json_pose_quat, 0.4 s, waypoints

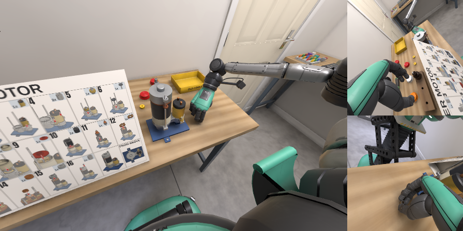R 400 -300 16, 0 0 -100, -57 82 0, 4, tips 15 35 125, 24 56 125, 6 54 125, -10 40 66, -21 40 59. L 495 213 337, 1 0 -100, -18 98 0, 41, tips 15 -19 124, 24 -75 126, 6 -75 126, -10 -40 66, -21 -39 59. Base. Camera 139 -33 417, 59 -30 -75, -39 -92 6
{"right": {"position": [0.400, -0.300, 0.016], "rotation": [0.000, 0.300, -0.954, -0.002], "gripper": 0.004, "thumb": [0.015, 0.035, 0.125], "index": [0.024, 0.056, 0.125], "middle": [0.006, 0.054, 0.125], "ring": [-0.010, 0.040, 0.066], "little": [-0.021, 0.040, 0.059]}, "left": {"position": [0.495, 0.213, 0.337], "rotation": [0.005, -0.092, 0.996, 0.001], "gripper": 0.041, "thumb": [0.015, -0.019, 0.124], "index": [0.024, -0.075, 0.126], "middle": [0.006, -0.075, 0.126], "ring": [-0.010, -0.040, 0.066], "little": [-0.021, -0.039, 0.059]}, "base": [0.000, 0.000, 0.000]}

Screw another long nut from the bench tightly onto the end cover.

{"right": {"position": [0.400, -0.300, 0.062], "rotation": [0.000, 0.329, -0.944, -0.002], "gripper": 0.000, "thumb": [0.016, 0.047, 0.122], "index": [0.023, 0.050, 0.124], "middle": [0.006, 0.050, 0.122], "ring": [-0.010, 0.040, 0.063], "little": [-0.021, 0.040, 0.057]}, "left": {"position": [0.495, 0.212, 0.337], "middle": [0.006, -0.075, 0.125], "ring": [-0.010, -0.041, 0.066], "little": [-0.022, -0.039, 0.059]}}
